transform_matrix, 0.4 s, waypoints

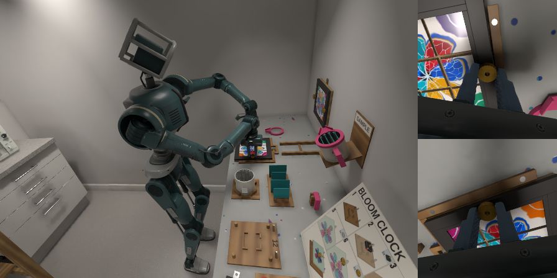R 456 83 44, 0 1 -100, -99 13 0, 25. L 455 273 44, 0 0 -100, 37 93 0, 25. Base. Camera 496 -853 751, -24 82 -52, 97 18 -16
right matrix: -0.128 -0.992 0.005 0.456 -0.992 0.128 0.007 0.083 -0.007 -0.004 -1.000 0.044; gripper: 0.025
left matrix: -0.927 0.375 0.000 0.455 0.375 0.927 -0.001 0.273 0.000 -0.001 -1.000 0.044; gripper: 0.025
base: 0.000 0.000 0.000

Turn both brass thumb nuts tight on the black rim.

right matrix: -0.135 -0.991 0.004 0.456 -0.991 0.135 0.007 0.082 -0.008 -0.003 -1.000 0.043; gripper: 0.040
left matrix: -0.925 0.381 0.000 0.455 0.381 0.925 -0.001 0.273 0.000 -0.001 -1.000 0.043; gripper: 0.040
